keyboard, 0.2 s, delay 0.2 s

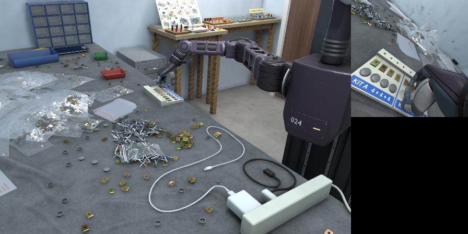R -43 480 1237, 0 100 0, -94 0 -33, 6, tips 15 25 91, 15 51 92, 6 37 58, -8 34 52, -18 34 47. Base. Camera 512, 0 45 89, 100 -1 0

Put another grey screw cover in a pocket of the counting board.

> f1 x3
